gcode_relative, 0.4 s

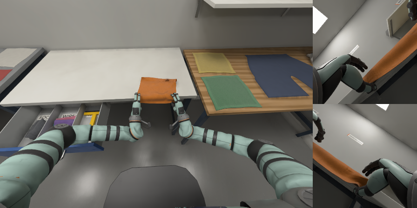R 541 -125 813, 91 28 -31, 32 0 95, 44, tips 13 10 104, 18 67 105, 3 67 105. L 550 75 817, 95 -3 -32, -32 0 -95, 45, tips 13 -10 105, 18 -67 105, 3 -68 105. Base. Head -3 45. Camera 163 -5 1313, 57 -4 -82, -5 -100 1

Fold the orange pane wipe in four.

T1 G91 G1 X-2.1 Y-0.1 Z0.3 A0.0 B0.0 C0.0 S40.6
T1 M100 (thumb) 0.0 5.1 0.0
T1 M100 (index) 0.0 -2.2 0.0
T1 M100 (middle) 0.0 -2.3 0.7
T2 G91 G1 X-1.1 Y-0.1 Z0.4 A0.0 B0.0 C0.0 S40.6
T2 M100 (thumb) 0.1 -6.2 -0.2
T2 M100 (index) 0.0 2.1 0.0
T2 M100 (middle) 0.0 -0.4 0.0
